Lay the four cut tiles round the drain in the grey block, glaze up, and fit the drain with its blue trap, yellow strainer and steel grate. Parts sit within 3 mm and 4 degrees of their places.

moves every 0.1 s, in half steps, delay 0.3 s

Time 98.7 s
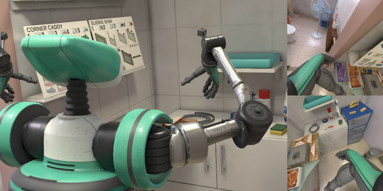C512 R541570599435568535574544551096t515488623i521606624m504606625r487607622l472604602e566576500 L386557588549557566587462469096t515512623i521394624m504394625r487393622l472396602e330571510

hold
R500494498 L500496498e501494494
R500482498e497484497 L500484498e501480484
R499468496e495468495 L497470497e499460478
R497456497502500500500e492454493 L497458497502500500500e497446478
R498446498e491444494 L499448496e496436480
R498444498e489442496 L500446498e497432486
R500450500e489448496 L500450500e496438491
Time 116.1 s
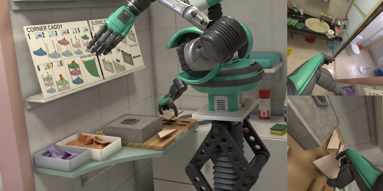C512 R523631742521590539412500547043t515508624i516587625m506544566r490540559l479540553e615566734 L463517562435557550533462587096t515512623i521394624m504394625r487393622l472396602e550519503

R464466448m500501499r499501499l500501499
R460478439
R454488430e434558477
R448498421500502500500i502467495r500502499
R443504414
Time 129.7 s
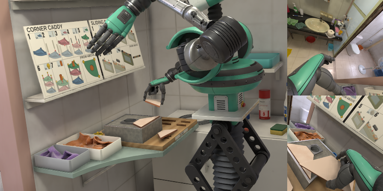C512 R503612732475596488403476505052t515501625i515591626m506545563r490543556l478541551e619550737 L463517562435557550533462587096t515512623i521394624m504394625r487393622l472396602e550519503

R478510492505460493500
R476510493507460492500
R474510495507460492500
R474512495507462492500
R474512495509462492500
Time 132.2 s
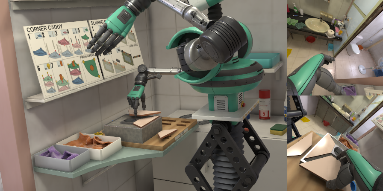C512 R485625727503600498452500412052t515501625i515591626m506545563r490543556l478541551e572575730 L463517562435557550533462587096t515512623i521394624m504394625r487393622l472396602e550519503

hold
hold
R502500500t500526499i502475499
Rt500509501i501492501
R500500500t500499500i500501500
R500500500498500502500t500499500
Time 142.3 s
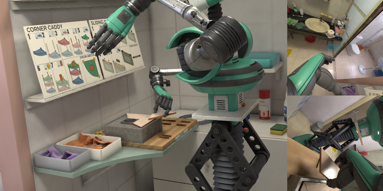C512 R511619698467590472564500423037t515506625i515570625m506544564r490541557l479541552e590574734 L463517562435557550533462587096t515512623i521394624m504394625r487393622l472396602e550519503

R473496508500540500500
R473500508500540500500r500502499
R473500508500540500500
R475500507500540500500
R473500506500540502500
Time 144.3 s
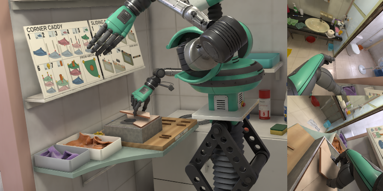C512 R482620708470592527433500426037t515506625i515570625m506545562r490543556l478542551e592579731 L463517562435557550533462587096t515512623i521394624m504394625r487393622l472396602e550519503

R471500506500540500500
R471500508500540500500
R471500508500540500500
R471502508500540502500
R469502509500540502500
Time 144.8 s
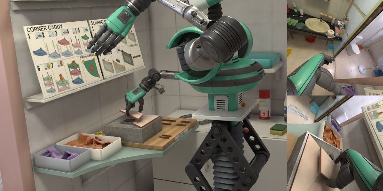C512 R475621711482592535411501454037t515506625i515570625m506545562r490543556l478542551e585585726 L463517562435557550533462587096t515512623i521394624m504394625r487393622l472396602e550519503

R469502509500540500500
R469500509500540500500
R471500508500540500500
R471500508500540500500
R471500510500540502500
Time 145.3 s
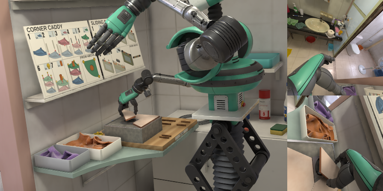C512 R468621713496592539401500488037t515506625i515570625m506545562r490543556l478542551e574590718 L463517562435557550533462587096t515512623i521394624m504394625r487393622l472396602e550519503

R471502510500540502500e451500474
R470502511500540500500
R471500510498538500500
R475500507498534502500
R479500507500528502500t500525498
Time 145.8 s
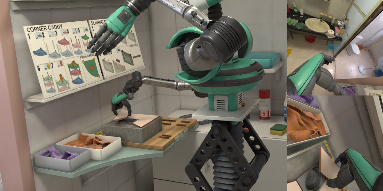C512 R461622716509592537403500524037t515506625i515570625m506545562r490543556l478542551e562591710 L463517562435557550533462587096t515512623i521394624m504394625r487393622l472396602e550519503

R483500506502522500500
R489498504500516500500
R494500501500508500500
hold
hold
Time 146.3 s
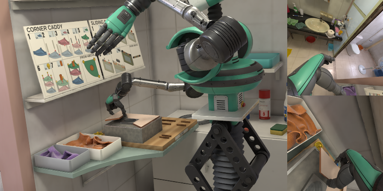C512 R456623718517593534411500546037t515506625i515570625m506545562r490543556l478542551e552589705 L463517562435557550533462587096t515512623i521394624m504394625r487393622l472396602e550519503

hold
hold
R493506504496502501500
R483514508494502499500
R485518505494502499500
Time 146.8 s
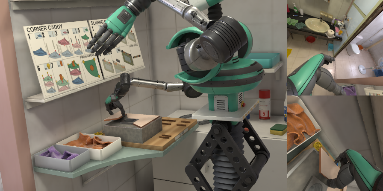C512 R455623718518592534412500547037t515506625i515570625m506545562r490543556l478542551e552589704 L463517562435557550533462587096t515512623i521394624m504394625r487393622l472396602e550519503

R492520502
R500514500
hold
hold
R500498500
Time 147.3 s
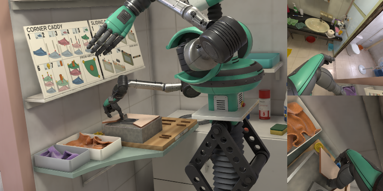C512 R453627719518594530412502548037t514506625i515570625m506545562r490543556l478542551e550589703 L462517562435557550533462587096t515512623i521394624m504394625r487393622l472396602e550519503

Rt501519499i503482495
R500500500t500507500i501494499
Rt500499500i500501500
R500500500t500499500
R500500500500500498500t500498500i500501500
R498496500494500493500t500498500i500502500
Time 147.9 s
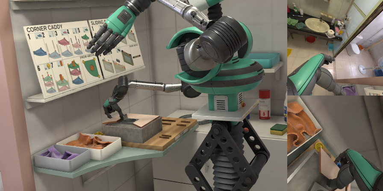C512 R453627719518594530412502548039t514505624i515571626m506545562r490543556l478542551e550589703 L462517562435557550533462587096t515512623i521394624m504394625r487393622l472396602e550519503

R498490500491500486500t500496500i500506500m500499502r500499501l500499501
R503486497490500480500t500497500i500511500m500499506r500499502l500500503
R511488494490500480500t501500500i500511500m500500507r500498506l500499503
R516490490493500487500t500503500i500507500m500500506r500499504l501498506
R518496490t500504500m500500506r500499506
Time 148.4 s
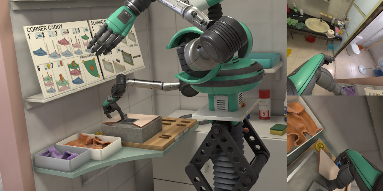C512 R453626718526593525413512548046t515500624i515578626m506544565r490542557l478541552e546586702 L463517562435557550533462587096t515512623i521394624m504394625r487393622l472396602e550519503

R519500492t500505500m500499505r500499505l500500503
R517502492t500505500r500499503l500500502
R515500493t500505500i500499500r500500502
R513500493t500504500r500500501
R511500496i500498500l501500501
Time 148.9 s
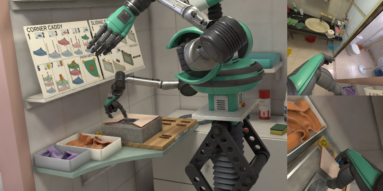C512 R458625716531592523414518547045t515505624i515585626m506543574r490540565l478540558e547587702 L463517562435557550533462587096t515512623i521394624m504394625r487393622l472396602e550519503

R507500496
R505500497i500498499
R502498500
R497492503
R493484504i500498500
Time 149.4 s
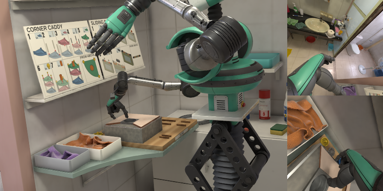C512 R460625715531592523414518547040t515509624i515585625m506543574r490540566l479539559e549588703 L463517562435557550533462587096t515512623i521394624m504394625r487393622l472396602e550519503

R494478501i500500501
R498476500
R500484502
R500492502
hold
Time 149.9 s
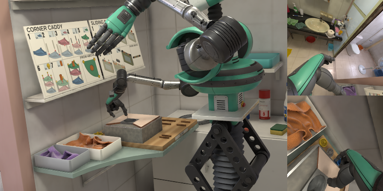C512 R459621715532592523414518547040t515509624i515584625m506543574r490540566l479539559e548587703 L463517562435557550533462587096t515512623i521394624m504394625r487393622l472396602e550519503

hold
R503482503t500502500i500499500
R506464507500502502500t500506500i500495500e501486522
R512462516501504504500t500501500i500499500e510488529
R520476526503506505500t501507500i501493500m500500499r500500499l500500499e520498526
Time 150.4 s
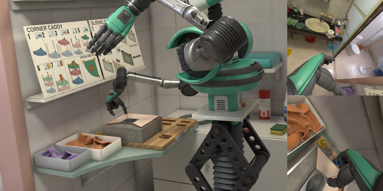C512 R459619715532592523414518547039t515510624i515584626m506543574r490540566l479539559e548586703 L463517562435557550533462587096t515512623i521394624m504394625r487393622l472396602e550519503

R533498542504508509500t500498500i500502500m500500501r500500501l500499500
R545516556504512511500m500500501r500500501
R556528570507516515500m500500501l500500501
R562534581508520517500
R563538585508524517500
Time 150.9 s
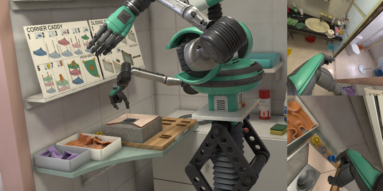C512 R465615724527593524416511553035t515513625i515581626m506543575r490540566l479539559e555587711 L462517562435557550533462587096t515512623i521394624m504394625r487393622l472396602e550519503

R559536584506528517500r500500499
R550532573505528515500
R542528565502528512500
R535526558500530510500
R532524555500532510500
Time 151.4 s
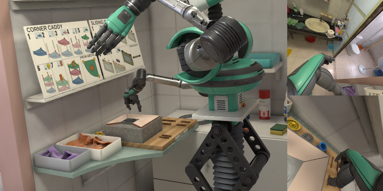C512 R480624744518595524429496570038t515511624i515583626m506543575r490540566l479539560e574592716 L463517562435557550533462587096t515512623i521394624m504394625r487393622l472396602e550519503

R530522553498532511500
R527520551498534511500e504498501
R522520546496536511500
R520518545496538511500
R517518541494538511500
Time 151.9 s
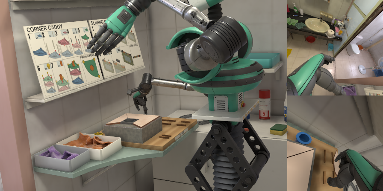C512 R488631758515597518452491587038t515511624i515583626m506543575r490540566l479539560e578593716 L463517562435557550533462587096t515512623i521394624m504394625r487393622l472396602e550519503

R513514540494538511500
R511512534496538511500
R511512532497538513500
R509512531497538513500
R506512529497536513500
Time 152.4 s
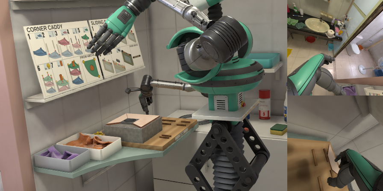C512 R492635768510599509484492598038t515511624i515583626m506543575r490540566l479539560e574593714 L463517562435557550533462587096t515512623i521394624m504394625r487393622l472396602e550519503

R505510525497536513500
R503510526497538515500
R503510524497538515500
R503508522497536515500
R502506518499532513500
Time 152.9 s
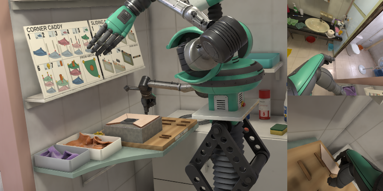C512 R493638776500600504518496598038t515511624i515583626m506543575r490540566l479539560e567592713 L463517562435557550533462587096t515512623i521394624m504394625r487393622l472396602e550519503

R501504516500528510500
R502506510500520508500
R502504508501514506500
R501502504500508502500
hold
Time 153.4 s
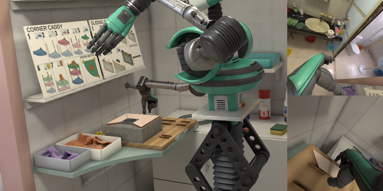C512 R493640780490599504544501590038t515511624i515583626m506543575r490540566l479539560e561590712 L463517562435557550533462587096t515512623i521394624m504394625r487393622l472396602e550519503

hold
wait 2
R501508504
R501518506500502500500
R501520504
R500514500
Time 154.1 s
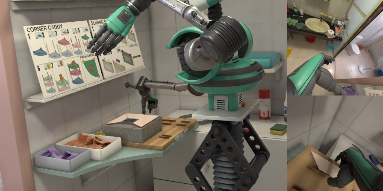C512 R493641781489599505547501588038t515511624i515583626m506543575r490540566l479539560e560589712 L463517562435557550533462587096t515512623i521394624m504394625r487393622l472396602e550519503

R500508500
hold
hold
hold
R500504500t500505500i500495500
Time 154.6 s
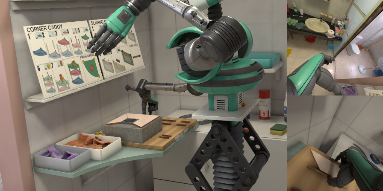C512 R494644781489599505548501588038t515511624i515583626m506543575r490540566l479539560e560589712 L463517562435557550533462587096t515512623i521394624m504394625r487393622l472396602e550519503

R500508500t500511500i500489500
Rt500511500i500489500
Rt500511500i500487500
Rt501502499i501496499m500500499
Rt501510498i502487497m500500497r500500498l500500498
R500502498t502518495i503479494r500500497l501500497
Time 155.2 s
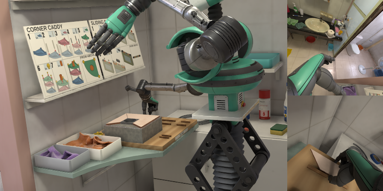C512 R494645781489599505548501588026t515518625i515575626m506543575r490540566l479539560e559589712 L463517562435557550533462587096t515512623i521394624m504394625r487393622l472396602e550519503

R500498498t502522495i503478494m500500497r500500497
R500496500t502524495i503477494m500500497r500500497l501501497
R500490500m500500497r500500497
R502476498500498500500i502477494m500500497r500500497l500500498
R502464491502494500500m500500497r500500497l500500498
R504462481504488499500e532514505
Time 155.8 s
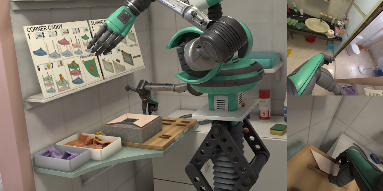C512 R494645781489599505548501588025t515519624i516573625m506543570r490540562l479540556e560589712 L463517562435557550533462587096t515512623i521394624m504394625r487393622l472396602e550519503

R509468467505480497500m500500497r500501497l500501498
R511466455507472496500
R511462445507466496500m500500497l500501498
R512460440507462496500
R510462441507460496500m500501498r499501499
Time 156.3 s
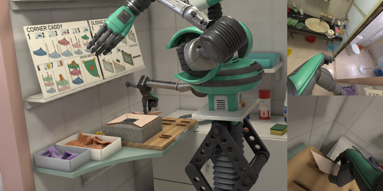C512 R495637776490599507538498592025t515519624i515573625m506544566r491540558l479540553e569593712 L463517562435557550533462587096t515512623i521394624m504394625r487393622l472396602e550519503

R506464441506458499500
R502466444504460499500
R499466449504460499500m500501500r500502499l500501499
R498468451504460499500
R496470452502458502500
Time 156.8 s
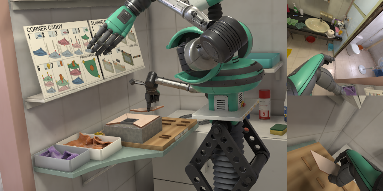C512 R497627761489599510504491599025t515519624i515573625m506544563r490542557l478541552e584598711 L463517562435557550533462587096t515512623i521394624m504394625r487393622l472396602e550519503

R494472454502460502500
R492472455502460502500e534488517
R490474455502460500500
R491476457500458500500
R489476459498460500500
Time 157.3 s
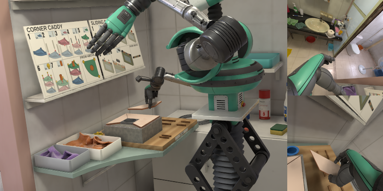C512 R496620749486599509469487594025t515519624i515573625m506545563r490543556l478542551e594596714 L463517562435557550533462587096t515512623i521394624m504394625r487393622l472396602e550519503

R486476462498460500500
R484478463498460500500
R484480463500458500500
R482480463498458500500
R480480465498460500500
